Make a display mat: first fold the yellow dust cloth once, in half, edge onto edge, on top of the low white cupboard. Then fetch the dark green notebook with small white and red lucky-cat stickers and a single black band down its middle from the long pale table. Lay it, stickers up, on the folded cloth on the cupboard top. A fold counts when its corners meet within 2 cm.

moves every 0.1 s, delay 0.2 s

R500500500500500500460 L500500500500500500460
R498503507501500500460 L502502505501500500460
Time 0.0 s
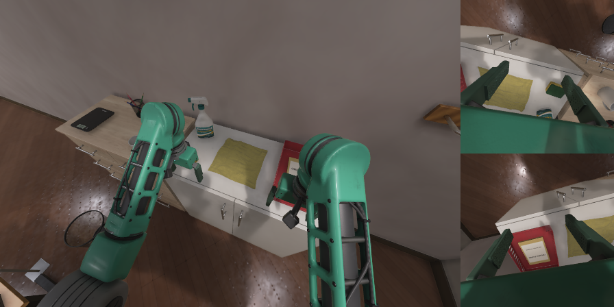C552 R544617287500600500408500539104e538590200 L462625323500600500408500539104e436597239 E523552

R494508517503499499460 L506506513502500499460
R491514529504498498500e496514519 L510509522503501498500e503506508
R488518539506497498500 L513511529504501498500
R486520544507497498460 L515513533505501498460
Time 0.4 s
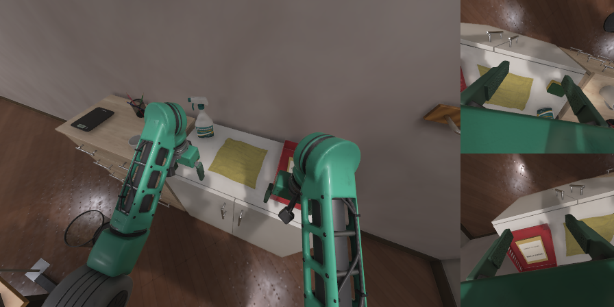C552 R542620293501600503408500538101e537593204 L464627327501600502408500540097e437599242 E523552

R486520545507497498460e494509524 L515514534506501498460e505507513
R487521545507497498460 L515515534506501497460
R486522545507497498460 L515515533506500497460
R486521546508497498461 L515514534506500498466
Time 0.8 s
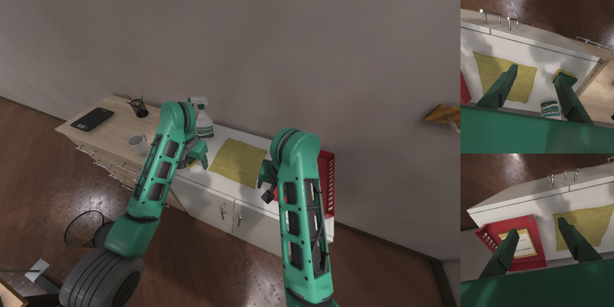C552 R537628310504599511406500534071e535597213 L469632339504600508409500541066e440601248 E523552

R486520547508497498500 L516514535506501498500
R488518541507497498500 L514512531505501498500
R490515534506498498500 L511510525504500498500
R493510522504498499500 L507507516503500498500
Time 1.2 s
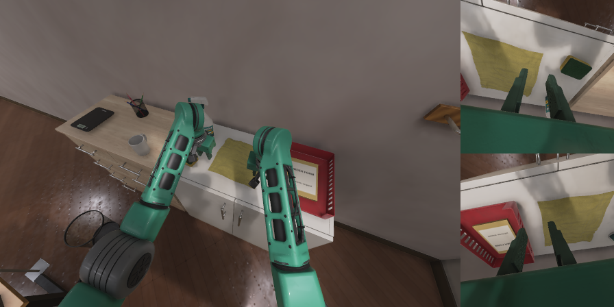C552 R531638330507598521405500530031e532596225 L477638355507598516409500542028e443601258 E523552

R497505510 L503504507
Le500514502
R501500500501500500500
hold
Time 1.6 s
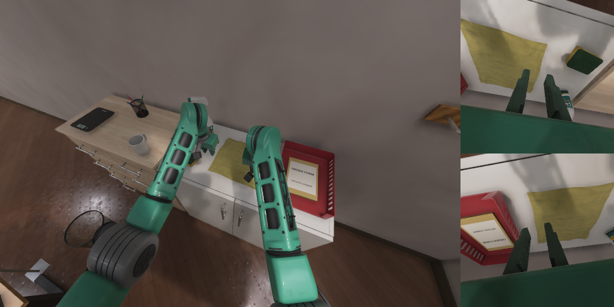C552 R529640336507597524404500528028e531595228 L479640359509598518409500542028e444601260 E523552

R500500500
R500503500e500499500 L500504500e501509501
R500509500 L500510500e501516501
R500518499e500521500 L500518500e500521500
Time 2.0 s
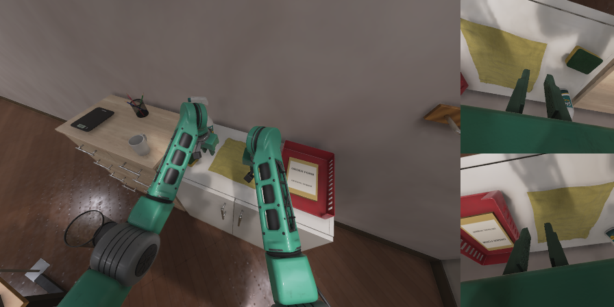C552 R529640336507597525404500528028e531595228 L479640359509598519409500542028e444604261 E523552

R500525499e500529501 L500523500e500524500
R499528500e500529500 L500527500e500527499
R500526500e500525500 L500526500e500526499
R500521500e500522500 L500522500e500523499
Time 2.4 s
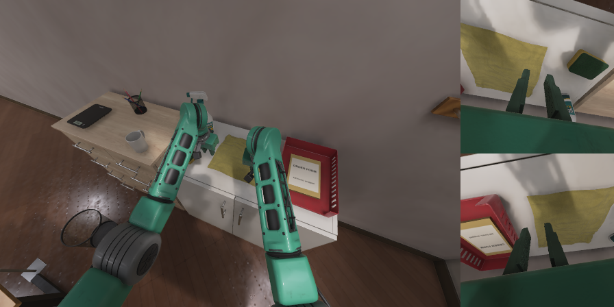C552 R529641336507597525404500528028e531596228 L479641359509598519409500542028e444605261 E523552

R500515500e500517500 L500515500e500517500
R500507501 L500507500
R500501501
hold
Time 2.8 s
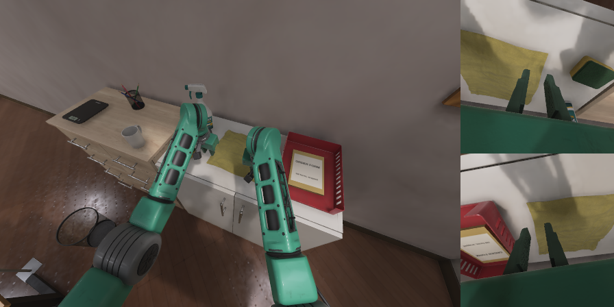C552 R529640336507597525404500528028e531595228 L479640359509598519409500542028e444604261 E523552

hold
hold
R499508502 L501509502
R499517504 L502518504501501500500
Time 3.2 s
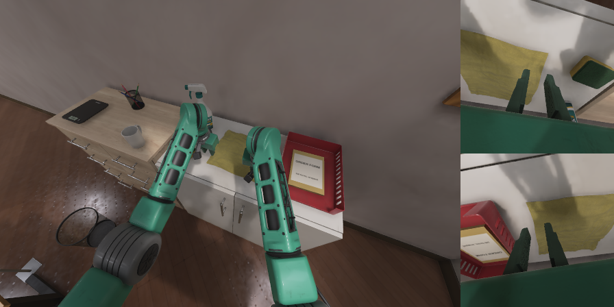C552 R529641336507597525404500528028e531596228 L479640359509598519409500542028e444605261 E523552

R499525503 L501526503
R500528501 L500529501
R500530500 L500529500
R500528500 L500527500
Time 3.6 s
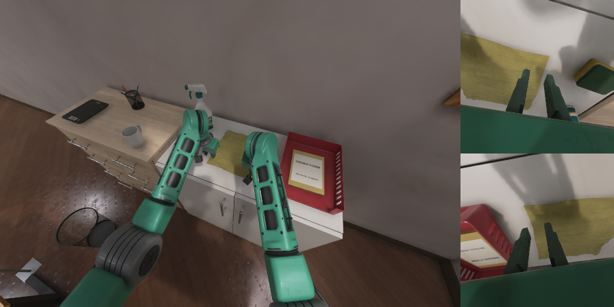C552 R529650337507597525404500528028e531598228 L479650360509598519410500543028e444608260 E523552

R500522500 L500522500500500500500
R500516500 L500517500
R500509500 L500509500
L500503500
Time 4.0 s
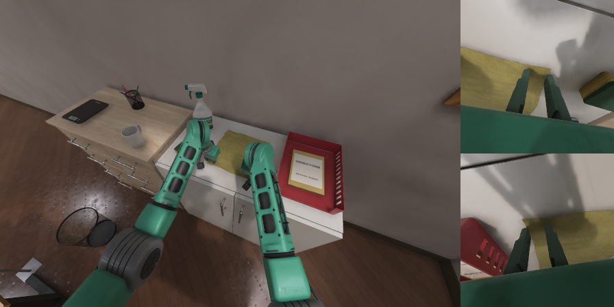C552 R529659337507597525404500528028e531600228 L479659360509598519410500543028e444611259 E523552

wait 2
R500501500
R500502500 L500502500
R500503500 L500503500
R500503500 L500503500
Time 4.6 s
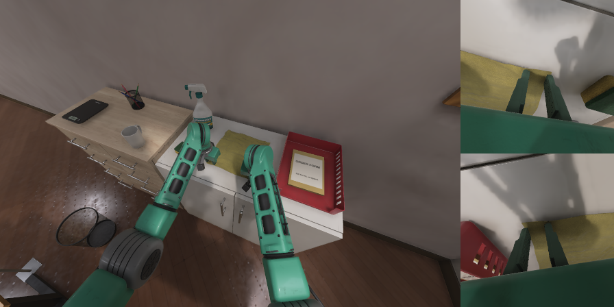C552 R529660337507597525404500528028e531601227 L479661360509598519410500543028e444611259 E523552

R500504500 L500504500
L500504499
hold
hold
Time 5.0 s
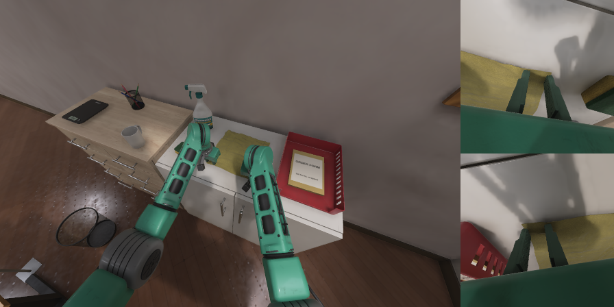C552 R529661338507597525404500528027e531601227 L479661360509598519410500543028e444612259 E523552

R499505498500500500492 L500505498500500501490
R498505499 L502505498500500501490
R497505499499500500490 L503505497499500500490
R496506499 L504506497
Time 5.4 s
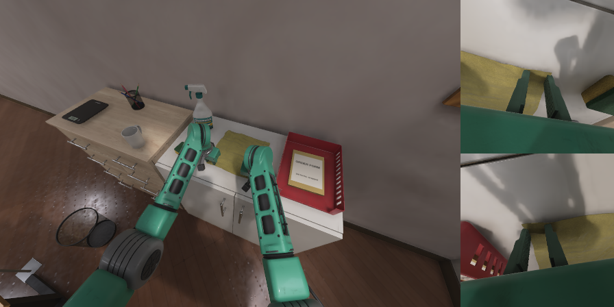C552 R529661338507596526404500528027e531601227 L479661360509598520410499543027e444612259 E523552

R496506499 L503506496
R496505499500500500490 L503505496500500500490
R497504499500500500491 L503504496500500500491
R497504499500500500493 L504504497500500500494
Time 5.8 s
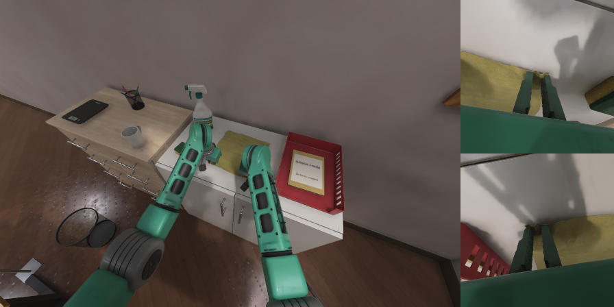C552 R527661339507597525404500528013e530600228 L481662360509598519410500543012e444612259 E523552

R497504500 L503504498
R498503500500500500495
L500503498500500500495
L500503498
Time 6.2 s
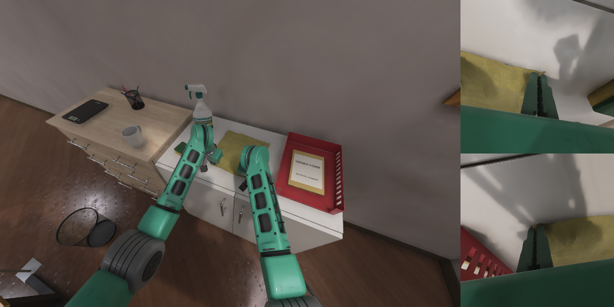C552 R526662339507596525404500528003e530600229 L482662359509598519409500543004e445612258 E523552

hold
hold
R500495498 L500495499
R500487498 L500487499
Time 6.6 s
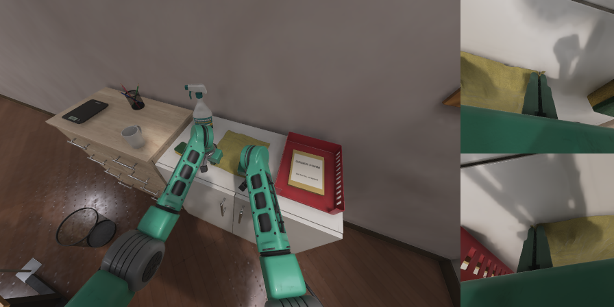C552 R526662339507596525404500528002e529600228 L482662359509598520409500542002e445612258 E523552

R500475500 L500475500
R500467501 L500467501
R501460501500499500500 L500460502501500500500
R501457501501498499500 L501457502502499499500
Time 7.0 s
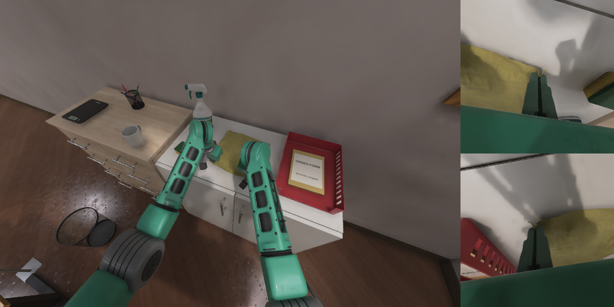C552 R526655339507596525404500528002e530599228 L482655359509598519410500543002e445611259 E523552

R501453502503497499500 L501453502505498498500
R501450503505496499500 L501450503507498497500
R501451502504496499500 L500450501507498497500
R500451499504498499500 L499448498505499497500
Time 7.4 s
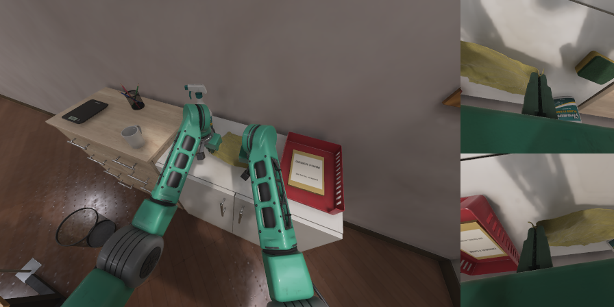C552 R526636339507595529403500525002e529595229 L482636360511596525409499541002e445607260 E523552

R498448495503500499500 L497443491503499498500
R496448491502501499500 L494442487502500499500
R496449490502501499500e497480498 L495451486501500500500e500490502
R497463489501501499500 L495465488501500500500
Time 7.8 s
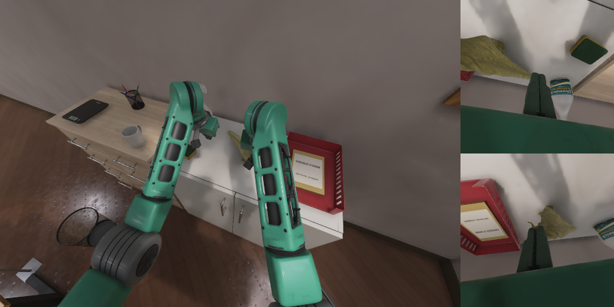C552 R526615339508594534403500522002e530590229 L482614359514593533408500539000e445602261 E523552

R501502499500500500500 L501503499e500499500
Le500501499
L503511502
hold
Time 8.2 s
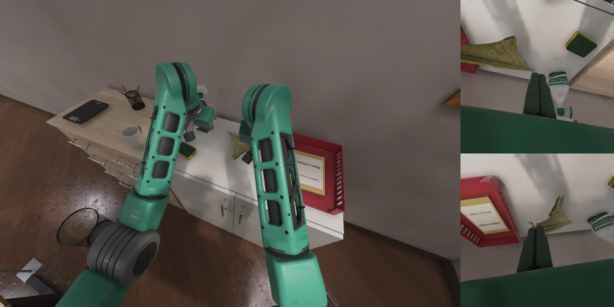C552 R525609338508593535403500523002e529586229 L481607357514593533408500539000e446599261 E523552

hold
hold
hold
hold
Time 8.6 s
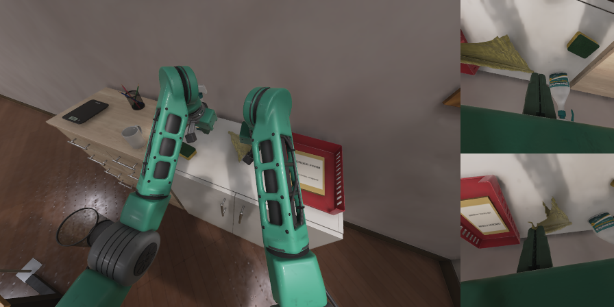C552 R525608338508593536403499522002e529586229 L481606357514593534408500539000e446599261 E523552

hold
hold
hold
hold
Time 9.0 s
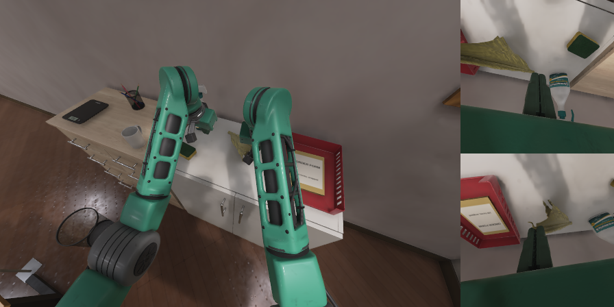C552 R525608338508593536403499522002e529586229 L481606357514593534408500539000e446599261 E523552

hold
hold
hold
hold
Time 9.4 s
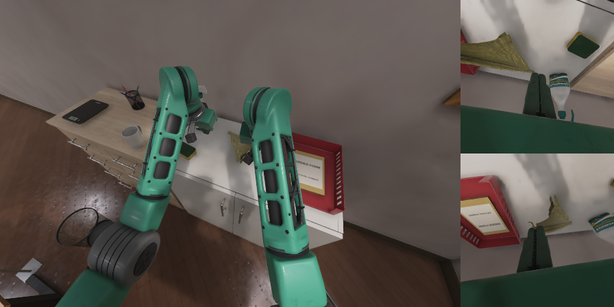C552 R525608338508593536403499522002e529586229 L481606357514593534408500539000e446599261 E523552

hold
hold
hold
hold
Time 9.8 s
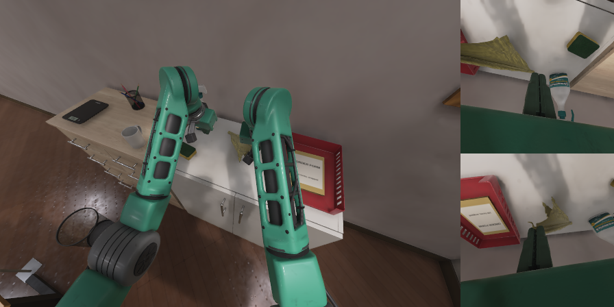C552 R525608338508593536403499522002e529586229 L481606357514593534408500539000e446599261 E523552

hold
hold
hold
hold
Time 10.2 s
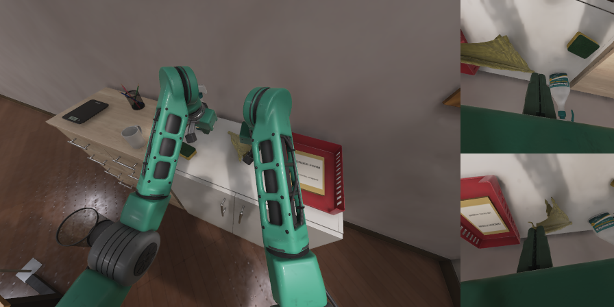C552 R525608338508593536403499522002e529586229 L481606357514593534408500539000e446599261 E523552

hold
hold
hold
hold
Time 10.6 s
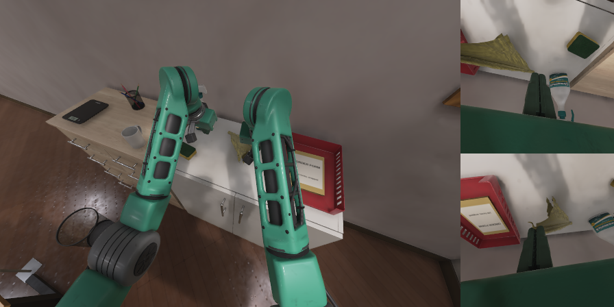C552 R525608338508593536403499522002e529586229 L481606357514593534408500540000e446599261 E523552

hold
hold
hold
hold
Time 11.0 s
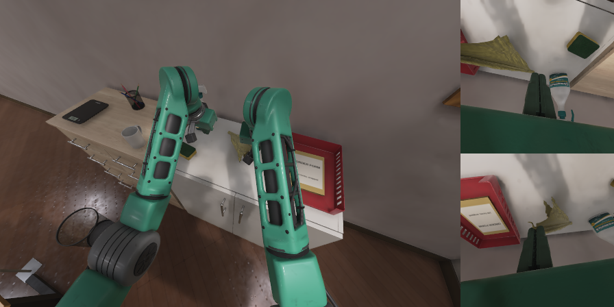C552 R525608338508593536403499522002e529586229 L481606357514593534408500539000e446599261 E523552

hold
hold
hold
hold
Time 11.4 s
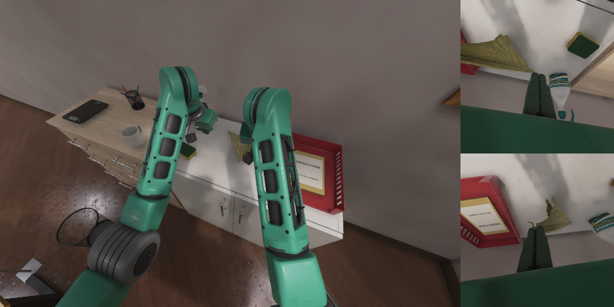C552 R525608338508593536403499522002e529586229 L481607357514593534408500539000e446599261 E523552

hold
hold
hold
hold
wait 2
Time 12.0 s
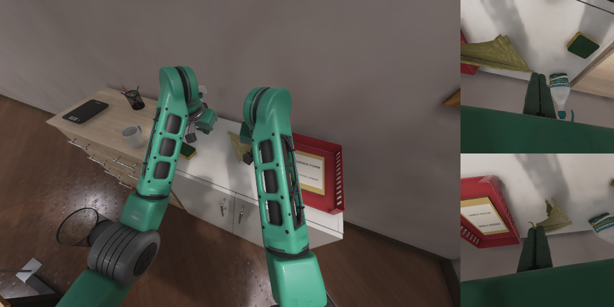C552 R525608338508593536403499522002e529586229 L481607357514593534408500539000e446599261 E523552

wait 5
L500503499
R501498499e500502502 L500506499e500506501
Re500504503 L500511499e500511501
Re500505503 L501513500e500513501
Re500504503 L501515500e500515501
Re500505503 L501518500e500518501
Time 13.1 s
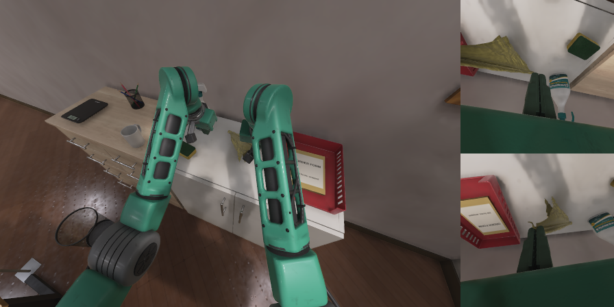C552 R525606338508593536403499523002e529585229 L481607357514593534408500539000e445600261 E523552

Re500505503 L500520499e500520500
Re500504503 L500520499e500519500
Re500504503 L500521499e500519499
Re499504503 L501520499e500517500
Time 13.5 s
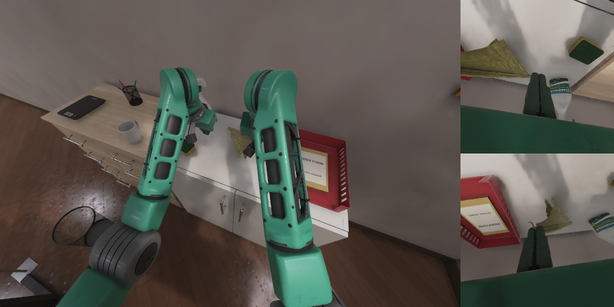C552 R525598338508593536403499523002e529581231 L481607357514593534408500540000e445601261 E523552

R501498498e499504503 L501517499e500516500
Re499503503 L501515499e500515500
Re499502502 L500513500e500513500
Re499501502 L500511500e500510501
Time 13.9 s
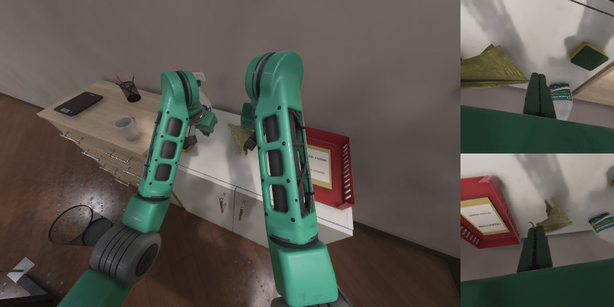C552 R525592338508593536403499523002e529577232 L481609357514593534408500540000e445601261 E523552

Re499501502 L500510499e500509500
Re499501501 L501508499e500508500
Re499500501 L501508499e501507500
R501499498e500500501 L501506499e500506501
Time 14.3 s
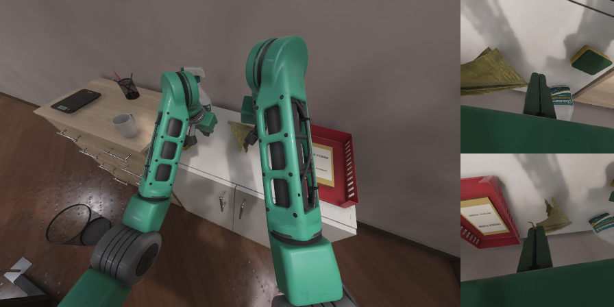C552 R525588338508593536403500523002e528574233 L481610357514593534408500539000e445602261 E523552

Re500500501 L500504499e500504501
Re500499501 Le501502501
Re500499501 Le501501501
Re500499501 Le501501501
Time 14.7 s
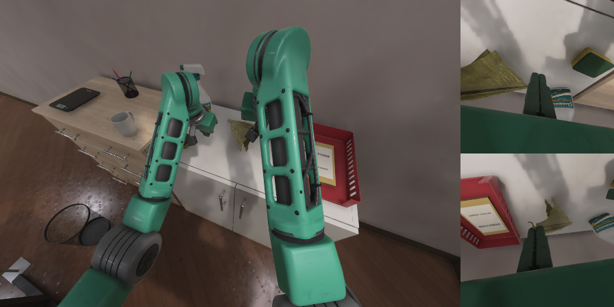C552 R525586338508593536403499523002e528573233 L481609357514593534408500539000e445602261 E523552

hold
L501500501500500500540
R501499500 L505500511501499499540
R500501503 L511500524502497497540
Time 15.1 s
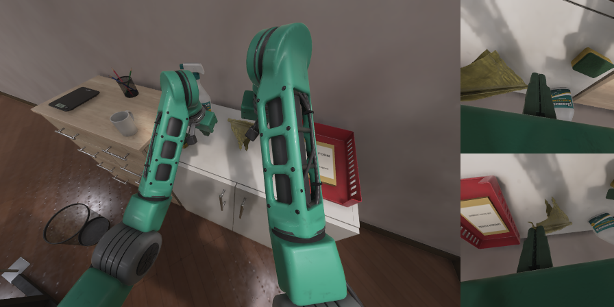C552 R525585338508593536403499523002e528572233 L481609357514593534408500539000e446602261 E523552

R500502505 L516499536504495496540
R499503505 L518498543505495495540
R499503505 L518500543505495495540
R498504505 L517501541505495495540
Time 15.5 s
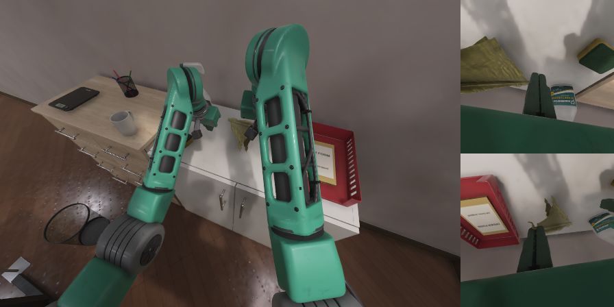C552 R525586339508593536403500523002e528572234 L485608366516592537407502536002e447599266 E523552

R499504505 L516502536505496496532
R499504504 L515504532505497496500
R499503504 L514509528504497497500
R498504504 L514513526503497497500
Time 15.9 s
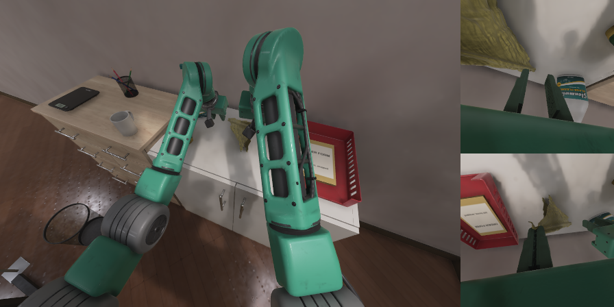C552 R524587342508593536403500523002e528571235 L493609385519588544405506529040e451590275 E523552

R499503504 L515516523503498497500
R500502503 L515518520503498497500
R500503501 L513519514
R500502501 L510516509502499499500
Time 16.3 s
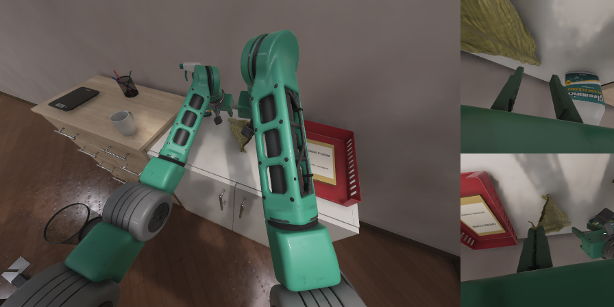C552 R523588343508593536403500523002e527570236 L499614395521585548404509526050e454584279 E523552

R499501501 L506509504
hold
hold
hold
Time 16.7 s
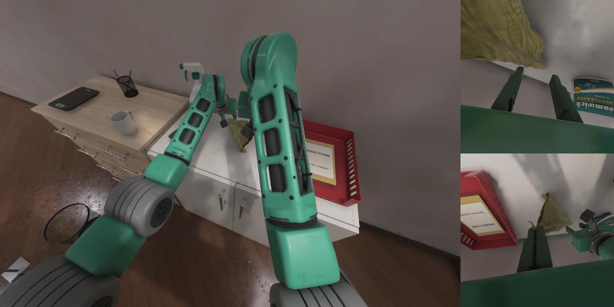C552 R523589344508593536403500523002e527570236 L502620398521584550404509525050e455583280 E523552

hold
hold
R500500502 L504505504503501499504e501509500
R499501504 L509512507505502499500
R499502505 L511519507506502499500
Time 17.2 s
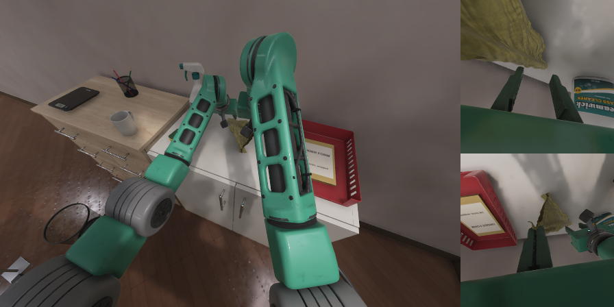C552 R523588344508593536403500523002e527569236 L503619399522583551404510526050e455583280 E523552

R498500506 L511518507506502499500
R498502507 L507522504
R498502508 L504521502
R498502506 L502517501
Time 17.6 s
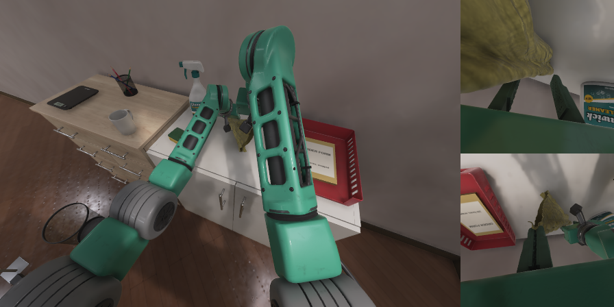C552 R523588346508593535403500523002e527567238 L507626402524579556405509529054e455586279 E523552

R498502505 L502514501
hold
L500503500
hold
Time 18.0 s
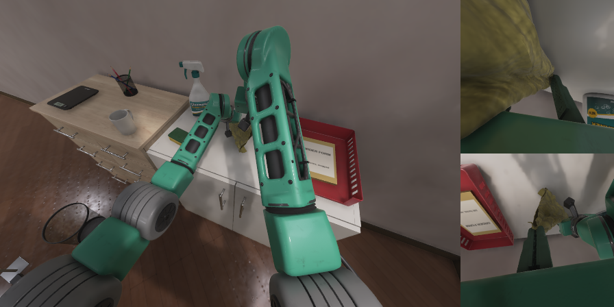C552 R522589349508593535403500523002e527564239 L508633402524579556405509529054e456587279 E523552

hold
hold
hold
hold
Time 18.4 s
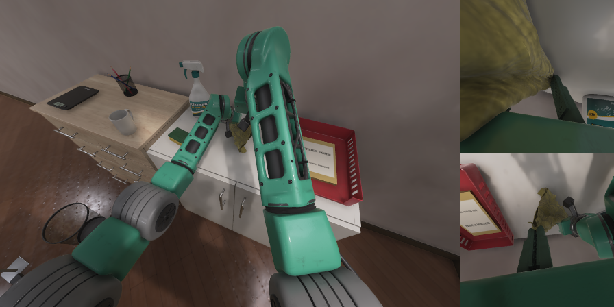C552 R522589349508593536403500523002e527564239 L507633402524579556405509529054e456587279 E523552

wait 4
L500501500
L500502500
L500503500
L500503500
